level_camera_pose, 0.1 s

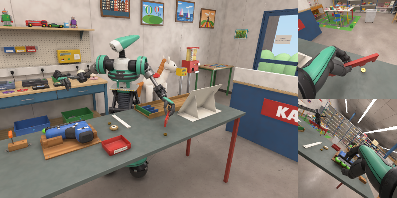R -691 454 1550, 40 81 -42, 57 -59 -58, 33, tips 15 23 124, 24 71 125, 6 71 125, -10 40 66, -21 39 60. L 154 560 1271, -13 85 -50, -97 1 26, 7, tips 16 -35 124, 24 -57 125, 6 -57 126, -10 -42 56, -22 -41 51. Base. Camera 697, 1 33 94, 100 -2 0
R327614638540581458557441442033t500500500i500500500m500500500r500500500l500500500 L539640568487585450403501526007t500500500i500500500m500500500r500500500l500500500 B500500500

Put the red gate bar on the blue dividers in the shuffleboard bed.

Rr500500499 L537638573490585449402500519000t501487496i499506498m500508496l501501501
